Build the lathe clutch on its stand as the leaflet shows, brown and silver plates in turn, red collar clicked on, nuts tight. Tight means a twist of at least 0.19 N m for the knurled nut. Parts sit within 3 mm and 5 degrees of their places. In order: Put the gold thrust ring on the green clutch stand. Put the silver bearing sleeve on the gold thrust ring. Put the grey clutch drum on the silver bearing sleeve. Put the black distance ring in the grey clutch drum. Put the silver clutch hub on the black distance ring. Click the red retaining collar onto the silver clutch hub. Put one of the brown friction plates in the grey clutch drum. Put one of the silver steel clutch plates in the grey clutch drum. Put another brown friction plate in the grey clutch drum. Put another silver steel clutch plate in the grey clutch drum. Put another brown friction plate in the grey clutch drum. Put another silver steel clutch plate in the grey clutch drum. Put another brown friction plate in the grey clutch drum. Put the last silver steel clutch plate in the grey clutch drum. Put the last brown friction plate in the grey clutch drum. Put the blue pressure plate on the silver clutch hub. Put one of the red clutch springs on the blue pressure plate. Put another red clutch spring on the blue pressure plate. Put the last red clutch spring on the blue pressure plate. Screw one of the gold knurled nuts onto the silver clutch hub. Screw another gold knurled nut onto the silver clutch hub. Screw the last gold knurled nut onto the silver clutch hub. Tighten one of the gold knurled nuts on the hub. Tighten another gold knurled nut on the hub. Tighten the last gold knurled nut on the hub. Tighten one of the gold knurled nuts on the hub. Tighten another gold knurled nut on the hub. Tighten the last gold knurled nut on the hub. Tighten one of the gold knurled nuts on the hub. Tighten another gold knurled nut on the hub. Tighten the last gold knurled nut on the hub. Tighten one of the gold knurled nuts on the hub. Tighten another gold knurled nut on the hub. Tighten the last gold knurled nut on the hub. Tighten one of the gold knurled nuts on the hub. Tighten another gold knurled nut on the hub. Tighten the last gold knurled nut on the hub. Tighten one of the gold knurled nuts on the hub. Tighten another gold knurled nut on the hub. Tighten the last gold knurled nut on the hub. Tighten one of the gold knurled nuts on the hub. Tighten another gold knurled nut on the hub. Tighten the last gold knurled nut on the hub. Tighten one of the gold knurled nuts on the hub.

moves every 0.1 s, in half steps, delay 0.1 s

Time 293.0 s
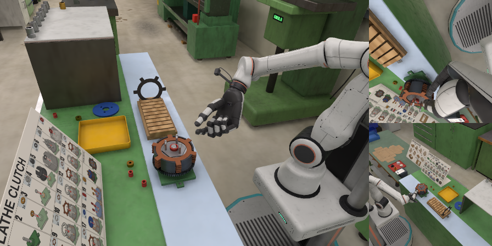C536 R517634429426506433516598491002t521550677i523584678m509562606r486557594l470555585e629557403

hold
Rt500499500i499501500
Rt500493502i498510502
Rt500474504i498531504
Rt500453502i498546501
Rt500447497i499548496
Rt501461494i501534494
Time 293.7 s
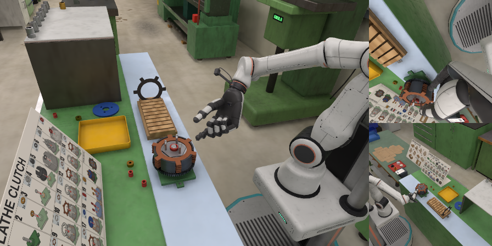C536 R517634429426506433516598491044t521523681i520615682m509562606r486557594l470555585e629557403

hold
hold
hold
hold
hold
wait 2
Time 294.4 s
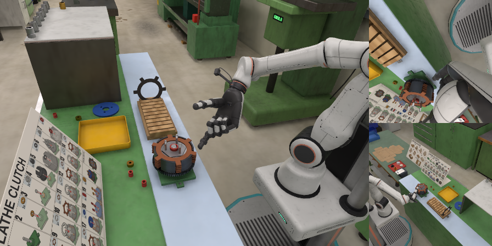C536 R517634429426506433516598491100t522484675i521648676m509562606r486557594l470555585e629557403

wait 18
R511500513t500511502i500496501
R524500528t500517502i500491502
R542500549t500517501i500490501
R559500566499500498500t500512500i500488500
R572500581t500511500i500488500
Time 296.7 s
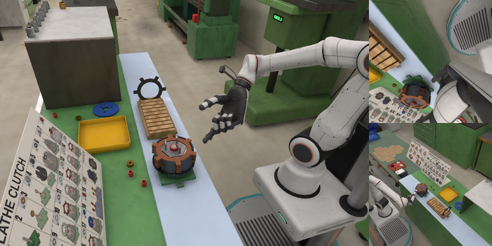C536 R524634437426506434516598491076t522502677i521637678m509562606r486557594l470555585e627557402

R578500590500500500500t500513500i500488500
R581500595t500514499i500487500
R580500591t500510497i500488500
R576500584t500508493i500488495
R566500575t500508487i500488488
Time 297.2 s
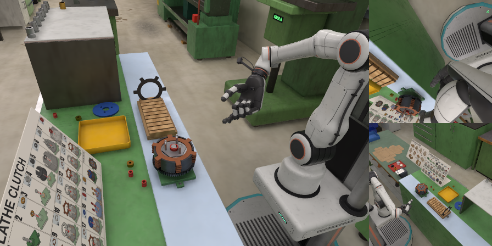C536 R546634462425507434517598492047t522521675i521616678m509562606r486557594l470555585e617555410

R547500551t500507486i501488480
R530500532t500503491i500496491
R513500514t501504491i501497491
R503500503t501502496i501498496
Rt501502497i501498496
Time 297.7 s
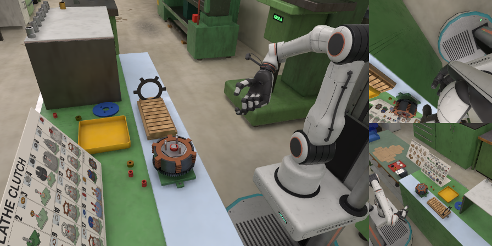C536 R556634472425507434517598491030t523531657i523602658m509562606r486557594l470555585e615555420

Rt502500498
hold
R498492501t500500499e501494502
R500480500e501482502
R499468498e500468500
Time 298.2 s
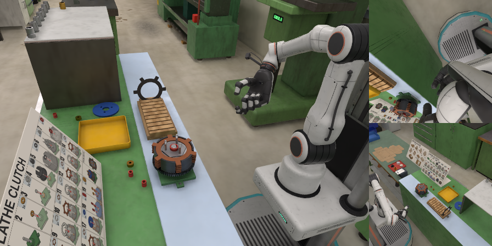C536 R556632472425507434516598491029t524532654i523601656m509562606r486557594l470555585e615554420

R499458498t499500500e499460498
R499448498e501458496
R500450500e501460497
R500458500e500460500
R499460498e499458503
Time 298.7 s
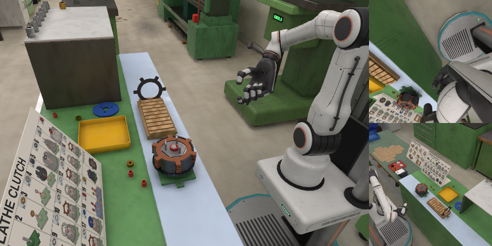C536 R556620472425507434517598492029t523532654i523601656m509562606r486557594l470555585e615544419

R499460498e499458503
R499460498e501458502
R500456500e500458500
R500458500e500460500
R497462499e501460502
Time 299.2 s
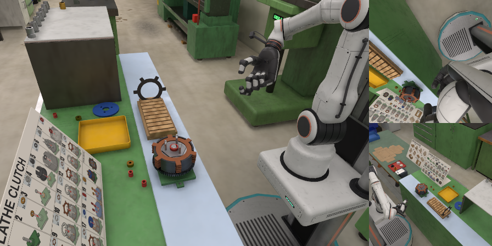C536 R556608472425507434517598492029t523532654i523601656m509562606r486557594l470555585e615532420

R497460499e501460502
R499460498e501460502
R502462499e501460502
R500468500e499458504
R499478498e500466506
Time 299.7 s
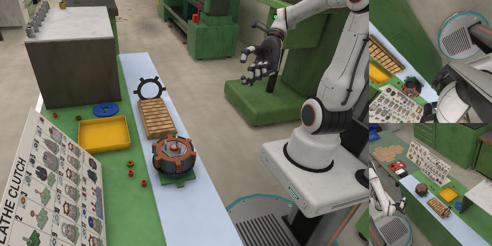C536 R556598472425507434517598492029t523532654i523601656m509562606r486557594l470555585e615521420

hold
hold
hold
hold
hold
B500499500
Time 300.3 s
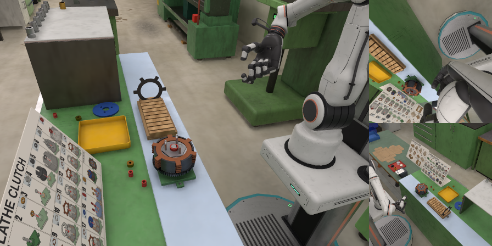C536 R556596472425507434517598491029t523532654i523601656m509562606r486557594l470555585e615517420

B503492500
B507480500
B511466500
B515456500
B517449500
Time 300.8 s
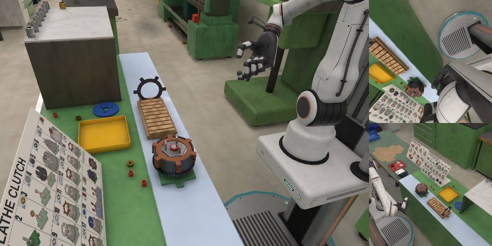C536 R551596479425507434516598492029t523532654i523601656m509562606r486557594l470555585e609517427

R496500501 B519444500
B519443499
B517448499
B516453500
B513464500
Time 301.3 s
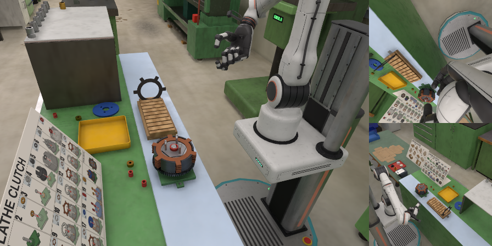C536 R532596505425507434517598491029t523532654i523601656m509562606r486557594l470555585e591517453

B508475500
B503489500
hold
hold
hold
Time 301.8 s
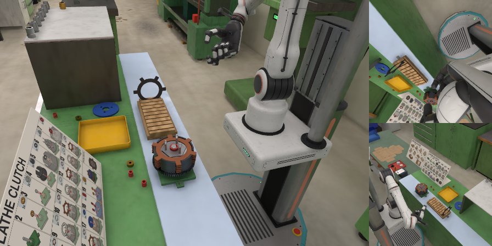C536 R525596514426507434517598491029t523532654i523601656m509562606r486557594l470555585e584517463

hold
R490502497505494502500
R479504495511486507500
R463510492518476511500
R449514488526468514500
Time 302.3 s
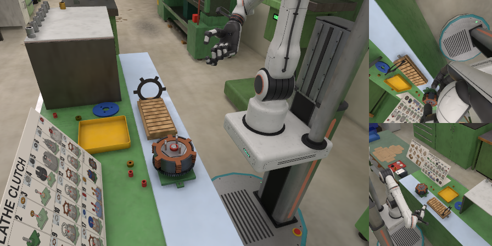C536 R523597514429508430514599496029t523532654i523601656m509562606r486557594l470555585e584517463

R439516483529462517500
R432516481532458519500
R430516480534458520500
R430516480533458522500
R431516477533458522500
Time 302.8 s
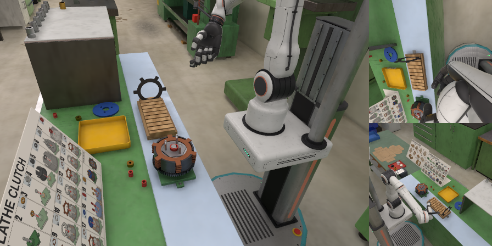C536 R508602509458520412493597525029t523532654i523601656m509562606r486557594l470555585e580517469

R431516477533460522500
R430516476535460522500
R432516475535460522500
R429514472533458522500
R433514470533458522500
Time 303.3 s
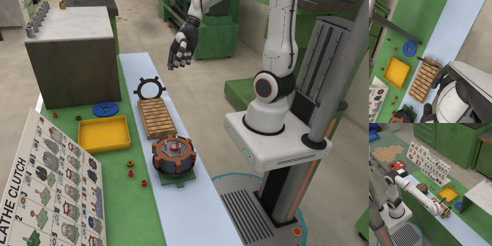C536 R491608502491543410459581543029t523532654i523601656m509562606r486557594l470555585e575518472

R433516470534458524500
R433516470534460524500
R433518470533460522500
R433518470534458524500
R433522472534458524500
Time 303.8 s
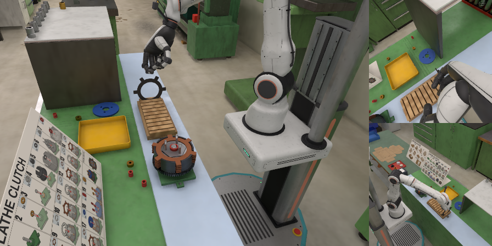C536 R473614496515569429427556539029t523532654i523601656m509562606r486557594l470555585e568519472

R431526471534458524500
R431530473534458524500
R428536476534458524500
R423540480532458525500
R418546484532456525500
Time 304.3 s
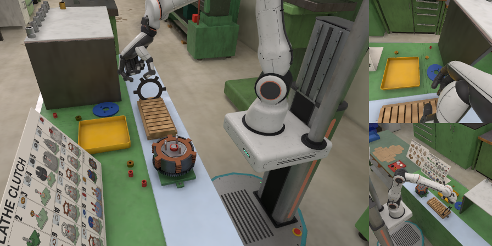C536 R454624490522590463406530516029t523532654i523601656m509562606r486557594l470555585e559522472

R416550489531456523500
R409556493529456524500
R401562501529456524500
R399562507527460522500
R403562513524464521500
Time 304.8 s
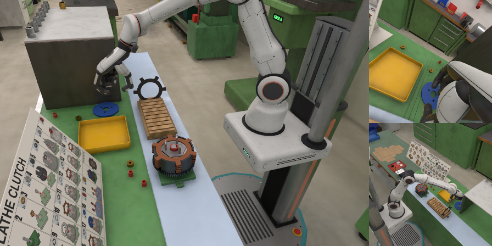C536 R428639490512599499403512478029t523532654i523601656m509562606r486557594l470555585e541530474

R410562516521468518500
R429560514515476514500
R453552512508484512500
R475538509
R493524505502498506500
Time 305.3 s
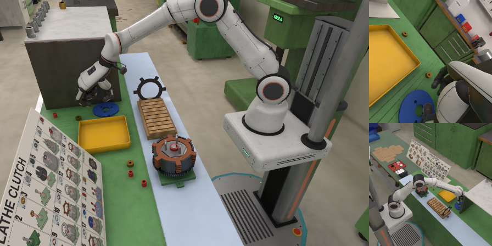C536 R405656494499598517411507454029t523532654i523601656m509562606r486557594l470555585e522545477

R501510502
hold
hold
hold
hold
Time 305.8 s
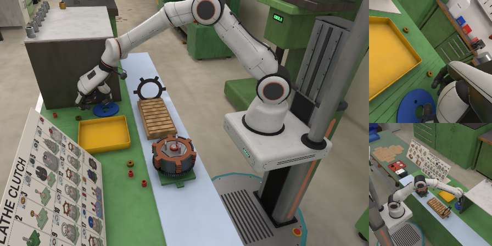C536 R404659495496598518412505453029t523532654i523601656m509562606r486557594l470555585e521546478

hold
R504494501
hold
R502496499
hold
hold
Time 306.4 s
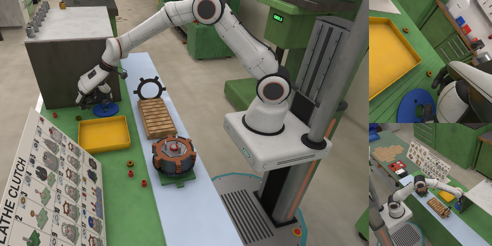C536 R404659495496598518412505453029t523532654i523601656m509562606r486557594l470555585e521546478

hold
R503502501
R503506501
R504508501
R504508499
R502508499
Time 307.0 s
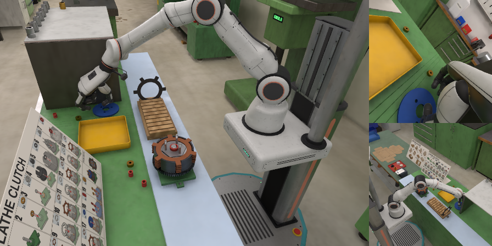C536 R404660495496598518412505453029t523532654i523601656m509562606r486557594l470555585e521546478

R502508499
R502508499
R502508499
R502508499
R502508499
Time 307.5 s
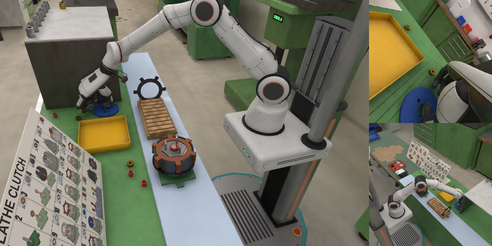C536 R404663495496598518412505453029t523532654i523601656m509562606r486557594l470555585e520547478

R502508499
R502508499
R502508499
R504508499
R502498499
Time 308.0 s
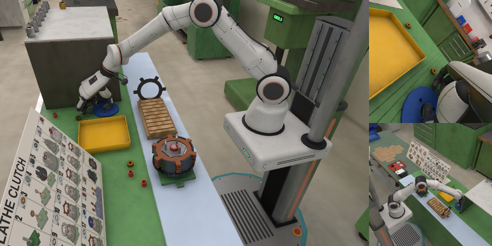C536 R404665495496598518412505453028t523532654i524600655m509562606r486557594l470555585e519548479

R504496499
Ri500501501
hold
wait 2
Rt501507500i500497500
Rt501508500i500495500
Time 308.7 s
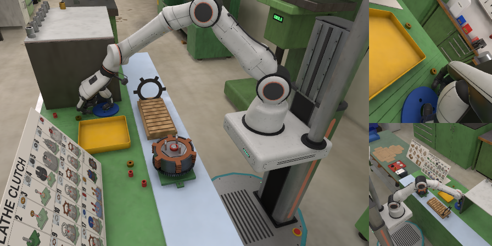C536 R404665495496598518412505453028t523532654i523601656m509562606r486557594l470555585e519548478

hold
Rt500499500i501495500
Rt500499500i500499500
R502502499t500508497i501492497m500500497r500501497l500501498
R504504499t501511496i502490496m500499495r500500496l501500496
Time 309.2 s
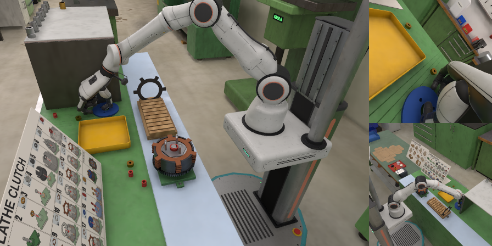C536 R404665495496598518412505453022t524536655i524596656m509562605r486557594l470555584e519548478

R502506499r500500496l501500496
R502506499t501512497i502490497m500500495r500500496l501501496
R504508499t501513497i502489497m500500496r500501496l500501497
Rt501514496m500500496l500501497
Ri502488496m500501497r500501497
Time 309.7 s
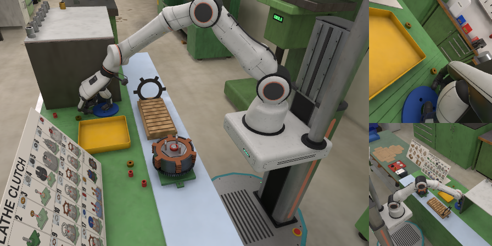C536 R404666495496598518412505454020t524537654i525595655m509561598r486557587l470557578e519549478

Rt501515496m500501497r500501497l500501498
hold
Rt501516495i502487495m500501498r499502498l500501499
hold
Rt501517494i502486495r500501498l501500499
R502498499500500500500
R502500499t502518494i503485494m500500499r500501499l501500499
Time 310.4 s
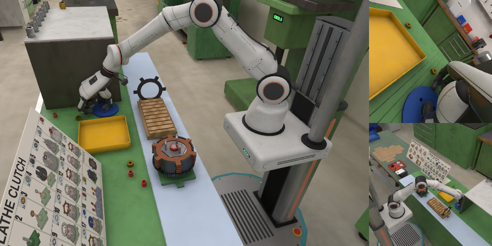C536 R404666495496598518412505454021t524537654i524595655m509563593r486559583l469558575e519548478

R502498499
R503486497t502519493i503483494m500500498r499501499l500501499
R504472492
R505452490t502521491i503482492r500501498l500500499
R506444487
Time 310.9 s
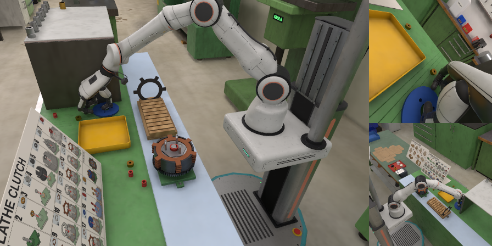C536 R405664494496598518412505454021t524537656i525594656m509563591r485560582l469559574e520547478

R506456487t503522491i503481492m500500499l500500499
R506478492t501509498i501492499m500501498
R503490497t499485507i498509508m500499511r500497510l501497508
Rt498489507i498505508m500498516r500496514l501496512
R502498499t499497505i499502506
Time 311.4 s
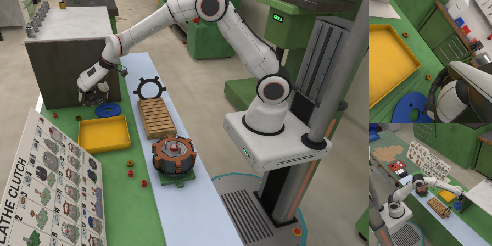C536 R405654492496598518411505454000t526556650i527577651m509563592r486560583l469558575e524543476

Rt499506501i500497501
Rt500508500i501495500
Rt500499500i500502499
R504496499503496501500t500491500i499509499
R508494497503492501500t500485500i498515500
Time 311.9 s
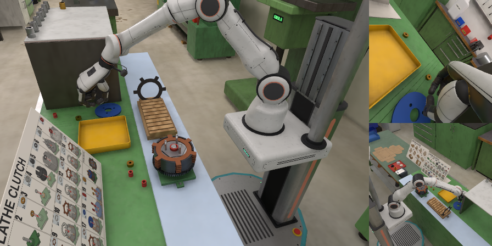C536 R405654492496598518412505454000t524554655i526579657m509561606r486557594l469555585e524543476

R511492494505484502500t499483500i497517500
R513490494508476504500t499486501i498513500
R516492492508470504500t499491502
R519498493508470504500t500497500
R515508495505474502500
